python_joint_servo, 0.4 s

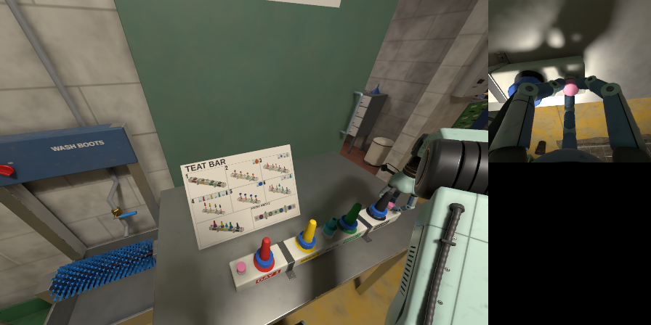R joints 63 32 73 11 69 61, 271 -511 81, -1 0 -100, -60 -80 1, 18, tips 0 -15 145, 16 10 145, -15 9 145. Torso joints 127. Base. Camera 71 179 574, 77 -29 -56, -36 -93 0
arm.servo_j([1.094, 0.564, 1.280, 0.191, 1.208, 1.060])
arm.gripper.move(0.018)
arm.move_thumb(0.000, -0.015, 0.145)
arm.move_index(0.016, 0.010, 0.145)
arm.move_middle(-0.015, 0.009, 0.145)
torso.move(0.127)
base.move(0.000, 0.000, 0.000)

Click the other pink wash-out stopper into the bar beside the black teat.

arm.servo_j([1.090, 0.578, 1.292, 0.193, 1.181, 1.058])
arm.gripper.move(0.042)
arm.move_thumb(0.000, 0.022, 0.115)
arm.move_index(-0.028, -0.016, 0.099)
arm.move_middle(0.028, -0.016, 0.097)
